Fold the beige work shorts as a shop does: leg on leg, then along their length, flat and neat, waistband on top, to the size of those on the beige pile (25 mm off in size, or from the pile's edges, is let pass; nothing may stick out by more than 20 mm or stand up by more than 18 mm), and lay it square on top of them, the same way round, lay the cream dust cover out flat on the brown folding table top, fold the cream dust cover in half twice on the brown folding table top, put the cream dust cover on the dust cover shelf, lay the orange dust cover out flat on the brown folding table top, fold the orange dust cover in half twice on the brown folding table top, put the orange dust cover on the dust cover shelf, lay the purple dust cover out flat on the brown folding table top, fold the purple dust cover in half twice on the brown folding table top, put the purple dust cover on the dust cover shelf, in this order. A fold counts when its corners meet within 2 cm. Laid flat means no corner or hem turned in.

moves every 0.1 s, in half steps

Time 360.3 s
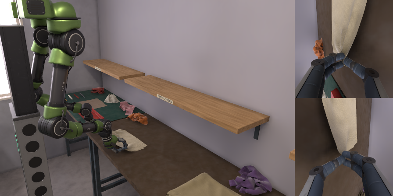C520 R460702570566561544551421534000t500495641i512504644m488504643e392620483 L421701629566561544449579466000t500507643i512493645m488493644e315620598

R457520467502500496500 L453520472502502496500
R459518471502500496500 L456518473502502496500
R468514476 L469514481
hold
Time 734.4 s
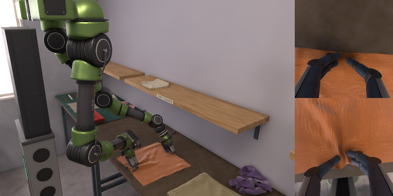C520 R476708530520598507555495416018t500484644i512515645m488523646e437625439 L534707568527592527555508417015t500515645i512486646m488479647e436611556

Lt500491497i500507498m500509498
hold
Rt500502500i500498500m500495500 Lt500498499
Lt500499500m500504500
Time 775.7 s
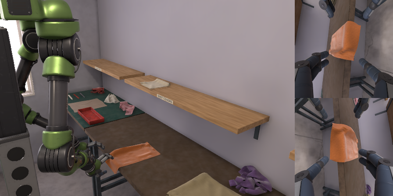C520 R441705529549537579534409522075t500453645i512545647m488545647e420618419 L425705556592537514466591478075t500547645i512455647m488455647e312614546

R511544505507500490500 L512546496507500490500
R511542505506500491500 L512542496506500491500
R507532503 L509532496
L506518498502500496500
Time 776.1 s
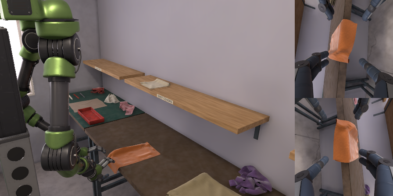C520 R443711530551532580529406519075t500453645i512545647m488545647e420620424 L427711555593532515471594481075t500547645i512455647m488455647e318617550

hold
hold
hold
hold
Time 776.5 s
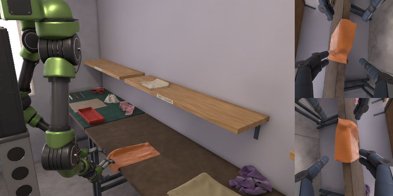C520 R443712530551532580529406519075t500453645i512545647m488545647e420620424 L427712555594531515472594481075t500547645i512455647m488455647e319617550

R510508510500500497500 L513504508502500499500
R521518519502500496500 L527508517502500496500
R530524528504500495500 L539510526
R532526531504500495500 L541510529504500495500
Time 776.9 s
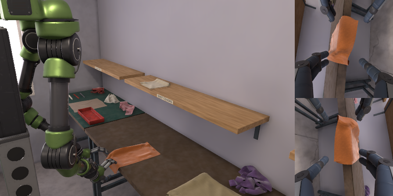C520 R446715533551530580527405518075t500453645i512545647m488545647e418621428 L431713558594530516473595482075t500547645i512455647m488455647e322619548

R533518528 L540504528
R534508527 L536500526
R536500526 L532498524
R534496523 L530496520
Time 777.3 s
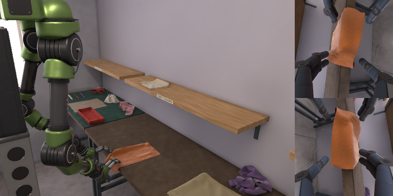C520 R451716537552529581526405517075t500453645i512545647m488545647e416623434 L437714562595528516475595483075t500547645i512455647m488455647e327621544

R525490517 L521494515
R514484509 L511492509
R505480504 L502490503
R500478500 L500488500
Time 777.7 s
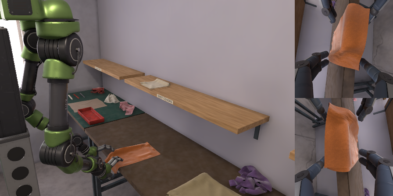C520 R454714539552529581526405517075t500453645i512545647m488545647e414623435 L439712563595528516474595483075t500547645i512455647m488455647e329621543

R500478500 L498488497
R500478500 L498486497
R496480498 L495488496
R494484495 L494486495
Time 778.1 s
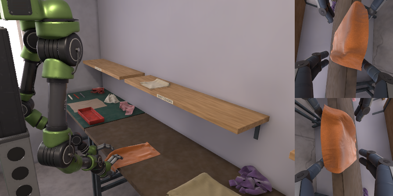C520 R453711539552529581526405517075t500453645i512545647m488545647e414623433 L438710563595528516474595483075t500547645i512455647m488455647e327621543

R491486494 L491488494
R491488494 L490486493
R491484494 L491484494
R494482495 L494482495
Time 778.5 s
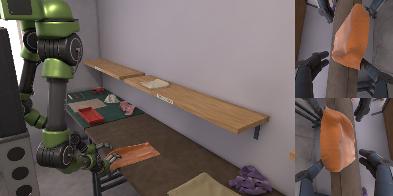C520 R452709538552529581526405517075t500453645i512545647m488545647e414622430 L437708562595528516474595483075t500547645i512455647m488455647e325620543

R494478495 L495480496
R495478496 L496478498
R493476497 L496476498
R492474496 L496474498
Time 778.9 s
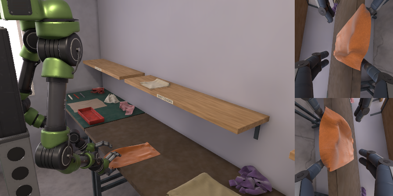C520 R451705537552529581526405517075t500453645i512545647m488545647e414621428 L436705562595528516474595483075t500547645i512455647m488455647e322619543

R491474494 L496474498
R493476493 L498476497
R495482496 L498482497
hold
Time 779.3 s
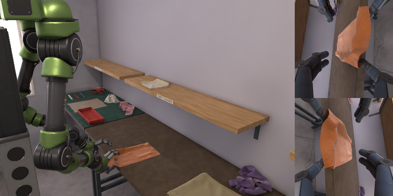C520 R450702536552529581526405517075t500453645i512545647m488545647e414620425 L436701561595528516474595483075t500547645i512455647m488455647e320617543

hold
hold
hold
R496506498t500504500i500496500m500496500 L499506498t500496500i500504500m500504500
R495512496t500512500i500488500m500488500 L497512500t500488500i500512500m500512500
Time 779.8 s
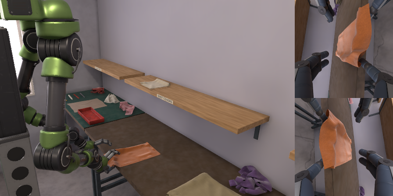C520 R450702536552529581526405517074t500454645i512544647m488545647e414620424 L436701561595528516474595483073t500546645i512455647m488455647e319617543

R492518496t500512500 L496516498t500488500
R492520496t500512500i500488500m500488500 L496516498t500488500i500512500m500512500
R491520494t500512500i500488500m500488500 L496518498t500488500i500512500m500512500
R492520496i500492500m500492500 L496518498i500508500m500508500
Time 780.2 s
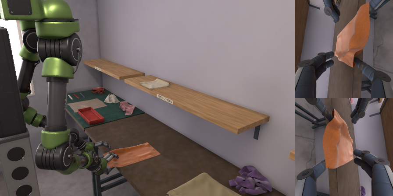C520 R449705536552529581526405517045t500469646i512530647m488530647e416620425 L435704561595528516475595483044t500531646i512470647m488470647e320618544

R495514496t500507499i500494499m500494499 Lt500494499i500505499m500506499
Rt500503500i500496500m500496500 Lt500497500i500503500m500504500
Rt500505499i500495499m500495499 Lt500494499i500505499m500505499
Rt500513496i500489497m500489497 Lt500486496i500511497m500511497
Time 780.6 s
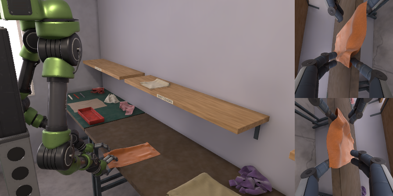C520 R448706535552529581526405517031t500476645i512523647m488524647e416621426 L435706561595528516474595483031t500524645i512476646m488476647e321618544

Rt500503499i500497499m500497499 Lt500498500i500502500m500502500
Rt500508498i500493499m500493499 Lt500493498i500506499m500507499
Rt500497503i500501502m500501502 Lt500503503i500499502m500499502
R499502498t500500502i500498501m500498501 L499504498t500499502i500502501m500503501
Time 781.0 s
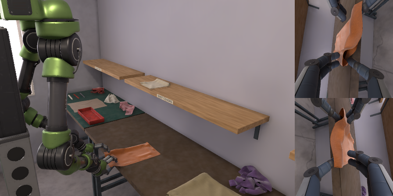C520 R448706535552529581526405517016t500484643i512517645m488517645e416621426 L435706561595528516474595483017t500517644i512482646m488483646e321618544

R496506498t500500502i500498501m500498501 L499508498t500499502i500503501m500503501
R495510496t500504500i500496500m500496500 L496510498t500496500i500504500m500505500
R495512496t500504500i500496500m500496500 L496512498t500495500i500505500m500505500
Rt500505500i500496500m500496500 Lt500495500i500505500m500505500
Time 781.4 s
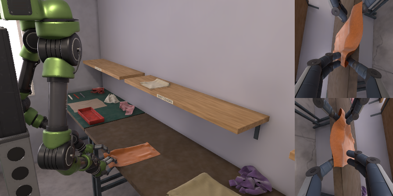C520 R448708535552529581526405517013t500485645i512514646m488514646e417621426 L434707560595528516474595483012t500514645i512485646m488487647e322618544

Rt500504500i500496500m500496500 Lt500495500i500505500m500505500
R499502498t500504500i500496500m500496500 Lt500495500i500505500m500505500
Rt500505500i500496500m500496500 Lt500495500i500505500m500505500
Ri500496500m500496500 Lt500495500i500505500m500505500
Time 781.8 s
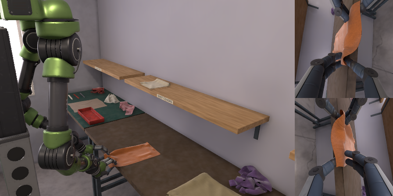C520 R447708535552529581526405517003t500490645i512510646m488510646e417621426 L434708560595528516474595483001t500509646i512490647m488492647e322618544

Rt500505500i500496500m500495500 Lt500494500i500506500m500506500
Rt500505500i500495500m500495500 Lt500493499i500506499m500507499
Rt500505500i500495500m500495500 Lt500498499i500508499m500508499
Rt500506499i500494499m500494499 Lt500493497i500505498m500506498
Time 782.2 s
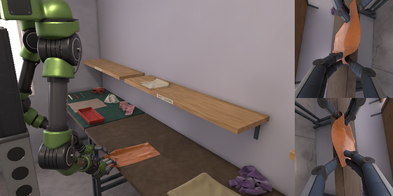C520 R447708535552529581526405517000t500492647i512507648m488507648e417621426 L434708560595528516474595483000t500510648i512492648m488494649e322618544

Rt500502499i500493499m500493499 Lt500483492i500512494m500513494
Rt500511495i500492496m500492496 Lt500474487i500518491m500518490
Rt500520490i500485493m500485493 Lt500471483i500522489m500522488
Rt500528484i500480489m500480489
Li500519490
